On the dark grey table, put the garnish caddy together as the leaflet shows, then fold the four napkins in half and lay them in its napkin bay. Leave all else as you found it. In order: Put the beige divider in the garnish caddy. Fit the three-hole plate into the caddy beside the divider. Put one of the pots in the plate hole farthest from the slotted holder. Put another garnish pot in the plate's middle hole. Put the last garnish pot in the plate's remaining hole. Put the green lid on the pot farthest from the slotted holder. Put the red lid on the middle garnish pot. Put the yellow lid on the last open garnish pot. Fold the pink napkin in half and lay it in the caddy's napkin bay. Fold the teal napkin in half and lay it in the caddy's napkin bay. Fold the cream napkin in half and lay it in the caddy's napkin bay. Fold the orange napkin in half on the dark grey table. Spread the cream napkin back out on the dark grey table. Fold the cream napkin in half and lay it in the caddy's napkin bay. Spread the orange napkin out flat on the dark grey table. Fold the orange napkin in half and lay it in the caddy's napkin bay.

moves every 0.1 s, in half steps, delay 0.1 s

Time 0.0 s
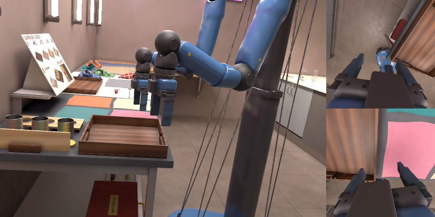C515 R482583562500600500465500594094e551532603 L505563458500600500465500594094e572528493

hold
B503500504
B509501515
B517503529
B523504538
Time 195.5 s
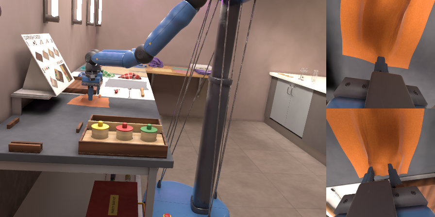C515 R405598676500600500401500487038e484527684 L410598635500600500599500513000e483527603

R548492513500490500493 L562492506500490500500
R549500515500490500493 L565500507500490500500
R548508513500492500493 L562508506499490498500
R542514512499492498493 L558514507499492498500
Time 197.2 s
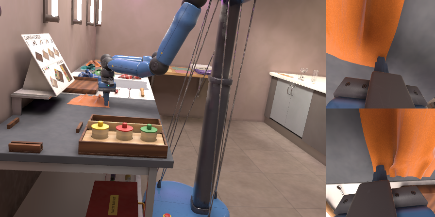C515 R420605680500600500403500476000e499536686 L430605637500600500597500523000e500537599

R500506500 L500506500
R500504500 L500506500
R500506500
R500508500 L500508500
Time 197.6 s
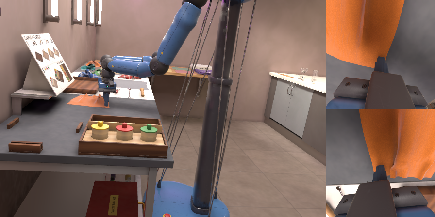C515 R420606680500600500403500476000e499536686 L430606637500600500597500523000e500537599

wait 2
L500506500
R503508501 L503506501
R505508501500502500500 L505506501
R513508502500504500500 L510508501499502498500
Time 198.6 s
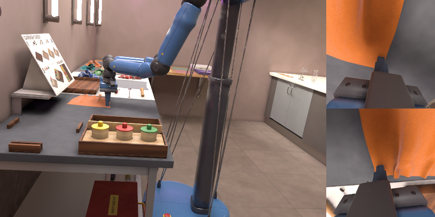C515 R424606680499600500402499480000e505539687 L433606638499600500598501520000e503538598

R538508505501506497500 L532506502501506497500
R538508505501506497500 L529508501499506498500
R538508505501506497500 L526508500499506498500
R538508505499506498500 L526508500501506497500
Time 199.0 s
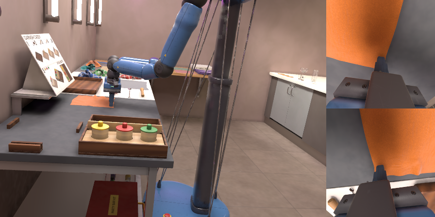C515 R431606681499600500401499485000e512541687 L438606638499600500599501516000e507540597

R535508504499506498500 L527508502501506497500
R531508505500506496500 L526508500499506498500
R525508503 L522508501
R520508502501502497500 L516508500498502497500
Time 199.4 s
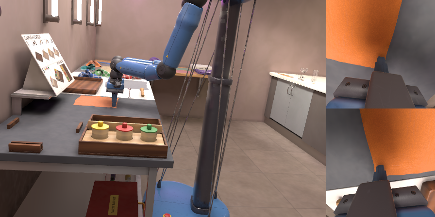C515 R436606682499600500401499488000e517542688 L442606639498600500599502512000e510541596

R517508501 L513508499500502496500
R515508502 L512508500501502497500
hold
hold
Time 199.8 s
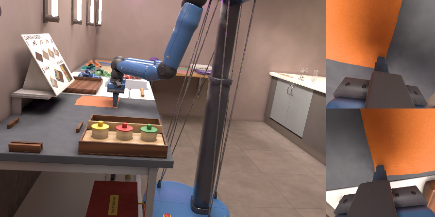C515 R438606682499600500401499489000e518543688 L443606639499600500599501511000e510541596

hold
R505502501 L506504499
R504498500 L503498498
R497488499 L497488499
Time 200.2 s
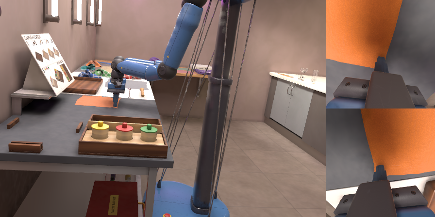C515 R438606682500600500401500489000e518543688 L443606638500600500599500510000e510541595

R488478500 L490480499
R483480499 L485480498
R483488499 L482486497
R486490499 L485490498
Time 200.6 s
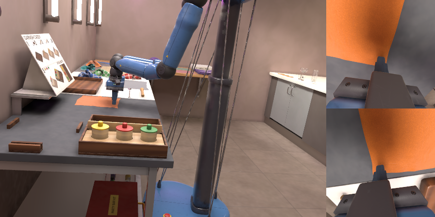C515 R435602682500600500401500489000e515542687 L440602638500600500599500510000e508540596

R488492500 L490494499
L496496500
hold
hold
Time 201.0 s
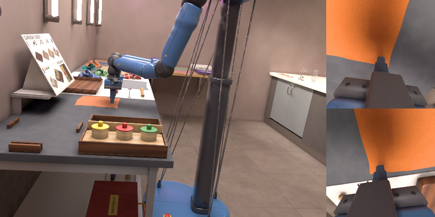C515 R434601682500600500401500489000e513541687 L438601638500600500599500511000e507540597

hold
R493500500500502500540 L493500500500500500540
R484498500500502500540 L483500499500500500540
R472498501500500500540 L472498496500500500540
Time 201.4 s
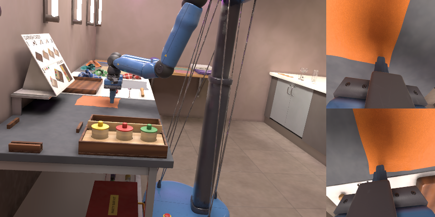C515 R432600682500600500401500490004e512541687 L437601638500600500599500511003e505539597

R465498500500500500540 L464498494500502500540
R458496500500502500528 L455496492500502500528
R453496500 L451494493
R451496500500502500500 L448496492500502500500
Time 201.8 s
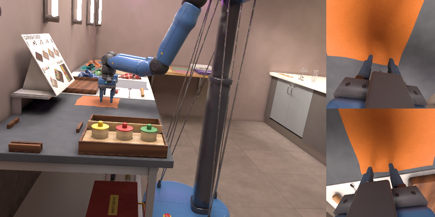C515 R423600682500600500400500490046e503538687 L427600636500600500600500510045e498536599

R452500501 L451500493
R462510500 L461510493
R474516500 L472518496
R486516499 L486516499
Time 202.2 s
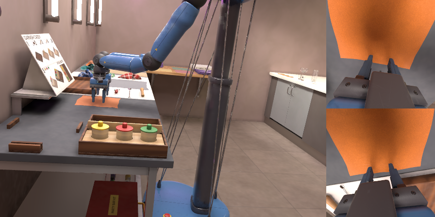C515 R414602682501600500400501491046e493533686 L418602635501600500600499509045e489531601

R496514500499502503500 L496512500
R500512500 L499510498
R500508500500500500500 L499508498
R497504499 L498504501
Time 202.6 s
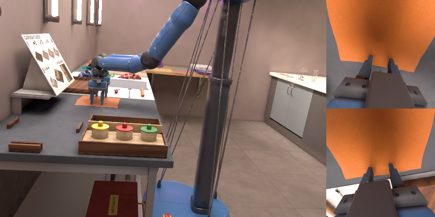C515 R414605682500600500400500492046e492533686 L417605635500600500600500509045e488531602

L500502500
R500500500
hold
hold
hold
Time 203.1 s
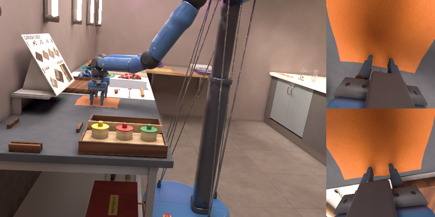C515 R413605682500600500400500492046e492532686 L417605635500600500600500509045e488531602

L500502500
R500504500 L500506500
R500508500 L500508500
R500510500 L500508500
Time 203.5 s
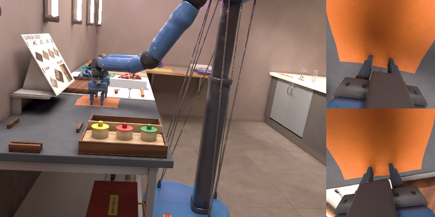C515 R413606682500600500400500492046e492532686 L417606635500600500600500509045e488530602

R500510500 L500510500
L500510500500502500500
hold
hold
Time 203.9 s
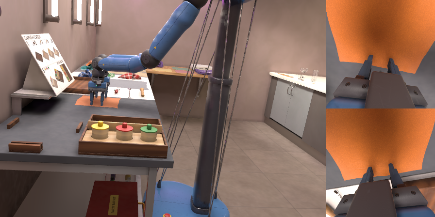C515 R413606682500600500400500492046e491532686 L417606635500600500600500508045e488530602

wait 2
R500510500500500500493 L500510500500500500493
R500508500
hold
R500510500499500498493 L500510500500500500504
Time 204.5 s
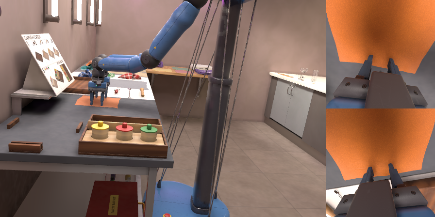C515 R413606682500600500400500492040e491532686 L417606635500600500600500508045e488530602

L500510500500500500504
R500508500500500500493 L500510500500500500504
hold
R500510500499500498493
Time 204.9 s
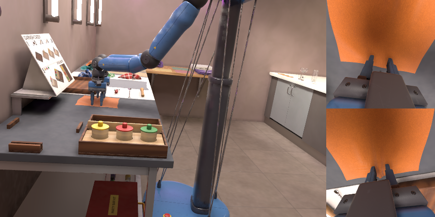C515 R413606682500600501400500492027e491532686 L417606635500600500600500508040e488530602

L500508500500500500504
R501510502500500500493 L500508500500500500504
L497510499500500500504
R503508501499500498494 L497510499500500500504
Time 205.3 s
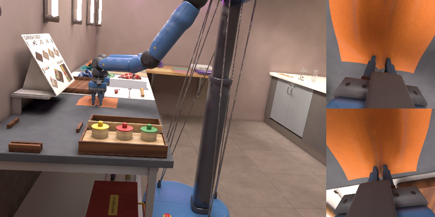C515 R413606682499600500400500492015e491532686 L418606635500600500600500508028e488530602

L499508498500500500504
R500510500500500500497 L500508500500500500504
L500510500500500500504
R500510500499500498497 L499510498500500500504
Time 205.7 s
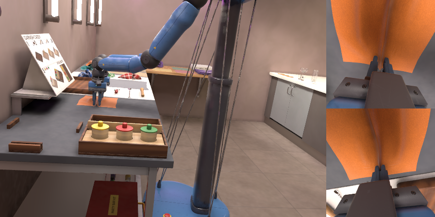C515 R413606682500600500400500492004e492532686 L417606635500600499600500508018e488530602

R500508500 L499510498502500499504
L497510499502500499504
R497510499500500500500 L497510499500500500504
L500510500500500500504
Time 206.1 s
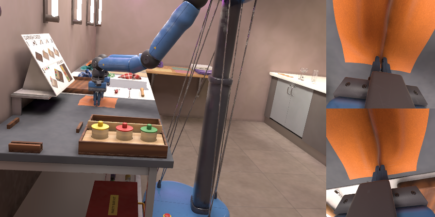C515 R414606682500600500400500492002e492532686 L417606635500600500600500508008e488530602

R498510501500500500504 L500510500500500500504
L500510500500500500504
hold
R497508499 L499510498500500500504
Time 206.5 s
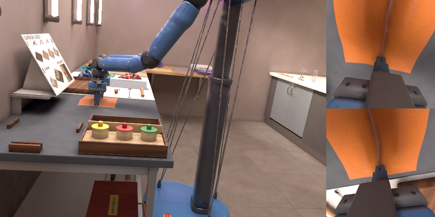C515 R414606682500600501400500492002e492532686 L417606635499600500600501509002e488530602

hold
hold
hold
R497510499
hold
hold
R498508501
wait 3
R497504499498500501500 L500504500500502500500
R497496499 L499496498
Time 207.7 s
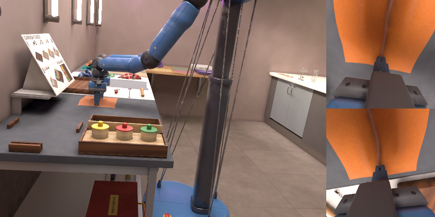C515 R414606682500600500400500492002e492532686 L417606635499600500600501508002e488531602

R497486499499500503500 L499486498499500503500
R500474500500500504500 L500472500500500504500
R503462501500500507500 L504462500499500505500
R504454500500500507500 L504456500500500507500
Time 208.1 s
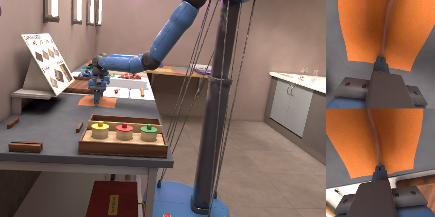C515 R413602682497600500400497492002e495534687 L417602635497600500600503508002e491533601

R503450501498500508500 L503450501499500510500
R502450499499498510500 L505450501497498511500
R500448500498496513500 L505448501498496513500
R503446501498496515500 L507446500499496514500
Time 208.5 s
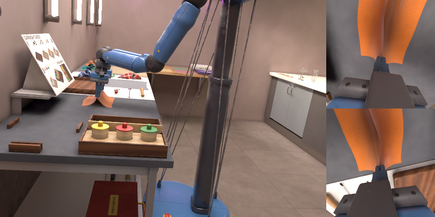C515 R414590682489599499401489491002e500537687 L418590635489599499599511509002e497535600

R503444501499496517500 L510442501499496517500
R504442500499496517500 L514442501497496518500
R511442498499492517500 L523444500496492516500
R517448497498490515500 L532448499498488515500
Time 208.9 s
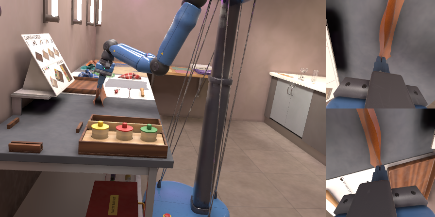C515 R414577682476597497404476488002e507539688 L421577635476597497596524512002e503538598

R521458496497486514500 L544458499497486514500
R525466494496484512500 L551466499497486511500
R524472493498486508500 L544474499498486508500
R519478493500490507500 L535480500497488507500
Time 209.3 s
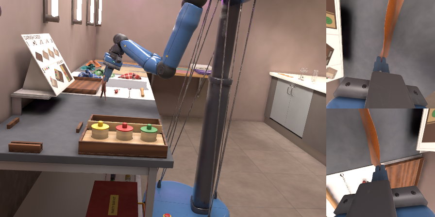C515 R419568681467594492409466478002e514542688 L430568635467594492592534521002e512541596

R511486495499492505500 L525486499499492505500
R508494498 L516490500499496503500
R504496500498498501500
R500498500
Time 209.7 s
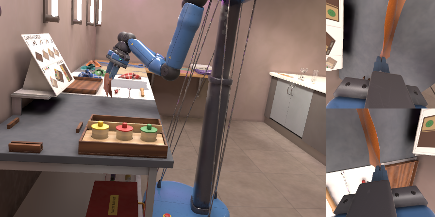C515 R422565680464593490411463474002e516542688 L436565635464593490589537526002e514542596

hold
R500500500
hold
hold
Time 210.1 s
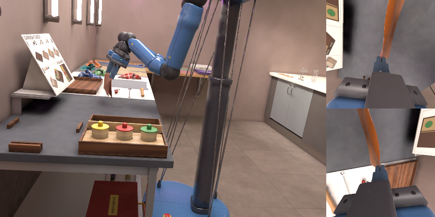C515 R422565680464593489411463474002e516542688 L435565635464593489589537526002e514542596

hold
B500501507
B500503520
B500505533
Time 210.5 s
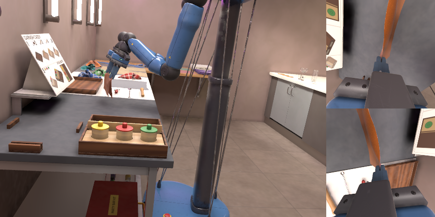C515 R421565678464593488411462473002e515542687 L435565633465593489589537527002e515542594

B500507546
B500508557
B500509564
B500510568
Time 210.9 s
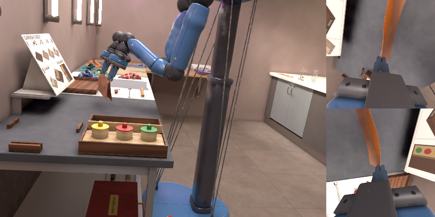C515 R416565653467593483417463459002e507542676 L437565611467593484584537541002e523542584

B500510570
B500510568
B500509563
B500507554
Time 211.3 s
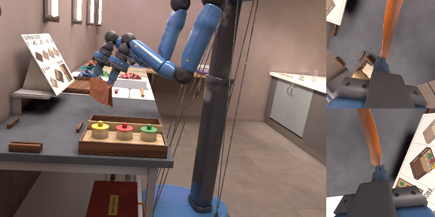C515 R415565619471593477427463443002e499542660 L444565582471593477573537557002e534542574

B500506543
L500498504498498501500 B500505530
B500502515
L499500503
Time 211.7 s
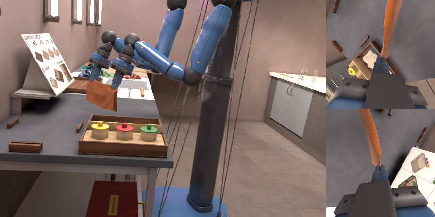C515 R418565600474593474434463435002e497542653 L452565567474593473565538566002e540542571

hold
hold
hold
hold
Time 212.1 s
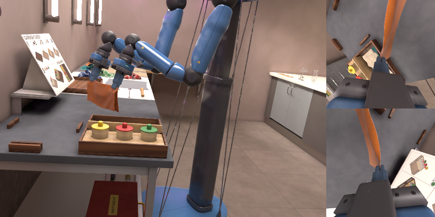C515 R418565601474593473434462435002e497542653 L451565568474593473565538566002e539542571

hold
hold
hold
hold
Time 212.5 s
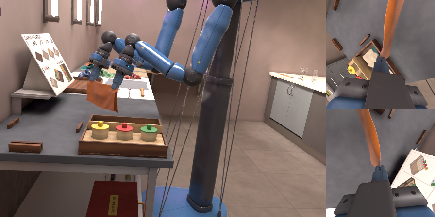C515 R418565600474593473434463435002e497542653 L451565567474593473565538566002e539542571

hold
hold
R505498490500496500500 L511498495500496500500
R511496479499490503500 L520496490499490503500
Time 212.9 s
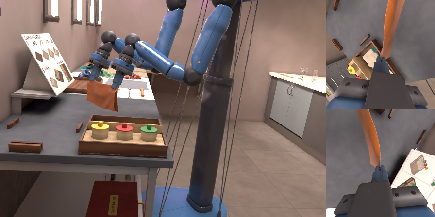C515 R418565600474593473435463434002e497542653 L451565567474593473565538566002e540542571

R518496468498486504500 L531496486498486504500
R524494459498482504500 L542494481498482504500
R528492450498478504500 L552492478498478504500
R532492441496476505500 L557492474498476504500
